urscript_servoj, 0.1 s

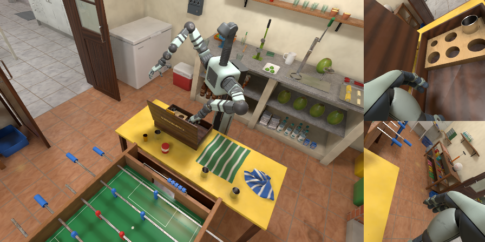R joints 156 28 16 117 28 -2 -18, 519 -247 319, 0 0 -100, 100 0 0, 81, tips 13 -10 103, 18 89 104, 3 90 105, -11 90 102. L joints 126 64 33 143 40 28 -42, 348 213 151, -17 -6 -98, -95 26 14, 53, tips 13 -6 104, 20 -72 105, 5 -72 105, -8 -34 55. Torso joints 809. Base. Camera 933 1158 1281, -32 -63 -71, -92 37 8
servoj([2.7175, 0.4958, 0.2817, 2.0345, 0.4804, -0.0283, -0.3219]) # right
rq_move(0) # right
set_thumb([0.013, -0.010, 0.103]) # right
set_index([0.018, 0.089, 0.104]) # right
set_middle([0.003, 0.090, 0.105]) # right
set_ring([-0.011, 0.090, 0.102]) # right
servoj([2.2002, 1.1232, 0.5789, 2.4924, 0.7027, 0.4897, -0.7321]) # left
rq_move(86) # left
set_thumb([0.013, -0.006, 0.104]) # left
set_index([0.020, -0.072, 0.105]) # left
set_middle([0.005, -0.072, 0.105]) # left
set_ring([-0.008, -0.034, 0.055]) # left
set_torso([0.809])
set_base([0.000, 0.000, 0.0000])

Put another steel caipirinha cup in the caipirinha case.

servoj([2.7150, 0.4949, 0.2817, 2.0326, 0.4801, -0.0279, -0.3222]) # right
servoj([2.4044, 1.4653, 0.5129, 2.4585, 0.9012, 0.3387, -0.9618]) # left
rq_move(85) # left
set_middle([0.005, -0.073, 0.105]) # left
